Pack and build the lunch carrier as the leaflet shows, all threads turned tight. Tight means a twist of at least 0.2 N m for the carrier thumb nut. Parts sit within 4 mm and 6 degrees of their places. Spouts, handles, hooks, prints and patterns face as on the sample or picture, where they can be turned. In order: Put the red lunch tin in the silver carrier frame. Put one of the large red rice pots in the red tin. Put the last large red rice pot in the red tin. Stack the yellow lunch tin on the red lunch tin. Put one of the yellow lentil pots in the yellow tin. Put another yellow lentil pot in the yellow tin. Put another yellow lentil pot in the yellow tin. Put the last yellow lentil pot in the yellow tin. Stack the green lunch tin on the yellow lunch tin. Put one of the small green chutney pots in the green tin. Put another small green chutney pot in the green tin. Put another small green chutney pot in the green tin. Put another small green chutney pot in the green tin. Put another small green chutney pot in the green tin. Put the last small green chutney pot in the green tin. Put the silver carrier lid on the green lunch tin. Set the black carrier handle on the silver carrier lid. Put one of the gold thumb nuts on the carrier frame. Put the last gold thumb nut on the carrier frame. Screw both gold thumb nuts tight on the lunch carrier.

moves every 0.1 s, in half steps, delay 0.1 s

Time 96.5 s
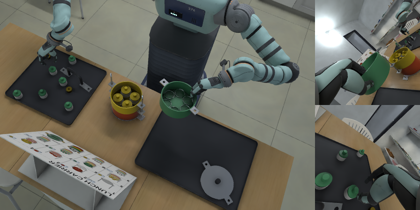C560 R399762453500600500408500461017t513519605i513560606m506537562e422691533 L550728397454587483580549534000t514463602i518454604m504452604e654732431

L430480533500490500500e429502448
L426480536500492500500
L417478539502490502500
L411476541502488502500
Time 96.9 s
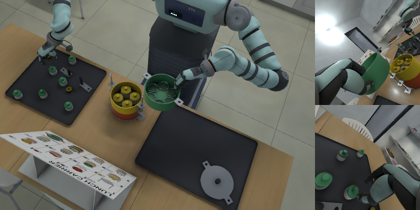C560 R399762453500600500408500461017t513519605i513560606m506537562e422691533 L534725404456588480578548540000t514463602i518454604m504452604e640731420

L409476543500490500500
L411476543500490500500
L415478541500488500500e374488478
L422484538500486500500
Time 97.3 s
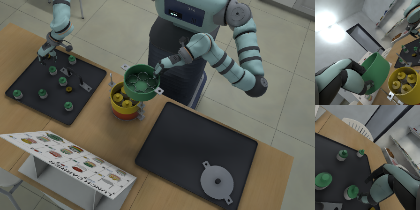C560 R398762453500600500408500461017t513519605i513560606m506537562e422691533 L514721413458588478575547547000t514463602i518454604m504452604e615728410

L440502532
L459520522
L481526512
L495522506
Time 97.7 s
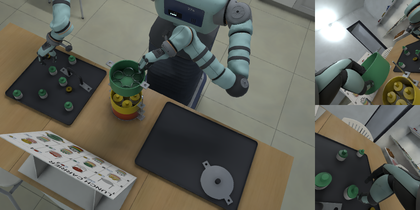C560 R398763453500600500408500461017t513519605i513560606m506537562e422691533 L501723418460588476572547551000t514463602i518454604m504452604e596728409

L502512502t505477487
hold
L502496502
hold
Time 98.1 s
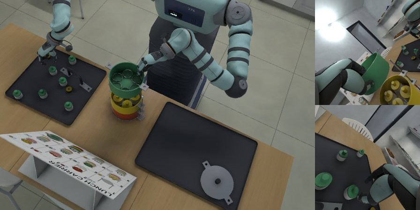C560 R398762453500600500408500461017t513519605i513560606m506537562e422691533 L501726419460588476572547551000t514463602i518454604m504452604e596731410

hold
hold
L506496501
L508496499
hold
